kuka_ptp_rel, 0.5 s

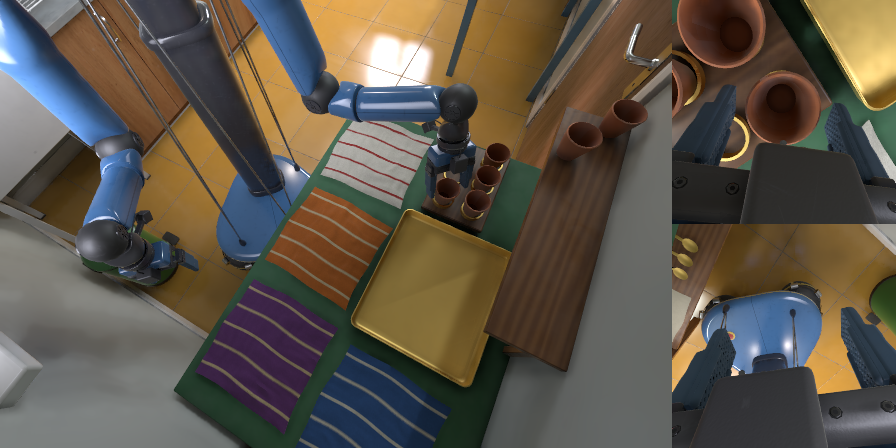R joints -7 2 113 0 -115 7, 428 -170 81, 0 0 -100, 0 -100 0, 94. L joints 51 10 99 16 -96 -47, 416 539 77, 34 0 -94, 1 -100 0, 79. Torso joints 681. Base. Camera 727 216 796, -38 3 -92, 27 96 -8

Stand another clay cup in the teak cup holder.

R: PTP_REL {A1 -0.05, A2 0.03, A3 -0.03, A4 -0.02, A5 -0.01, A6 0.04}
L: PTP_REL {A1 3.39, A2 3.45, A3 6.57, A4 3.19, A5 -8.75, A6 0.94}
